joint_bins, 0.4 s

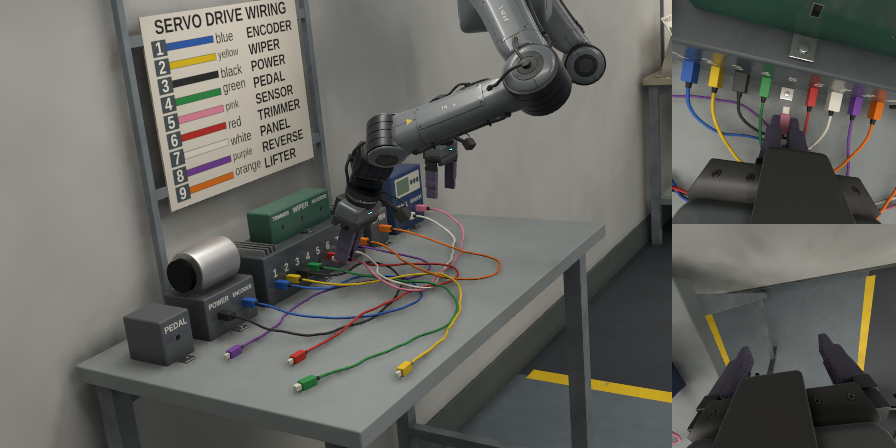R joints -39 4 -7 121 12 -76 13, 222 -238 847, 9 -2 -100, -29 -96 -1, 94. L joints -38 42 12 113 -43 -33 47, 308 392 881, 40 -12 -91, -30 -95 0, 13. Torso joints 578. Base. Camera -197 2014 1411, 29 -92 -27, -96 -27 -11

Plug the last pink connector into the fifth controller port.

128 128 128 128 128 128 128 255 142 127 118 121 127 124 126 0 128 128 128 128
